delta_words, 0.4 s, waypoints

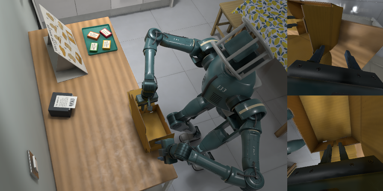R 86 1244 741, -2 100 -1, -94 -2 -35, 22. L 150 1208 478, -38 85 36, 19 45 -87, 65. Base. Camera 2120, 5 83 55, 100 -6 0

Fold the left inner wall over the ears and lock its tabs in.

R right 1 down 7 away 1 tipaway 0 open 2 L left 18 down 19 away 45 tipnear 7 ccw 1 tipleft 2 open 1 B500500500
